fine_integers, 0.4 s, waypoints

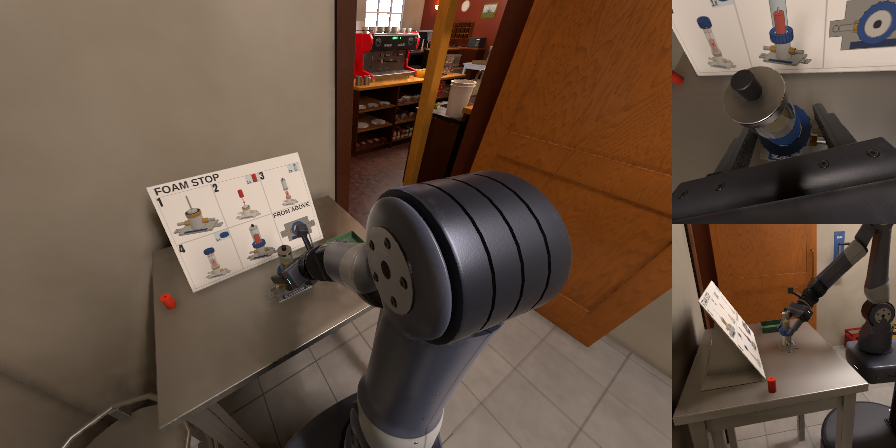R 469 52 68, 66 34 -66, 45 -89 -1, 70. Camera 18 117 580, 70 -33 -63, -43 -91 0
46889,5177,6807,-26247,-6258,-11773,7029

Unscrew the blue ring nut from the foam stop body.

46958,4866,6812,-29501,4587,-13261,6958
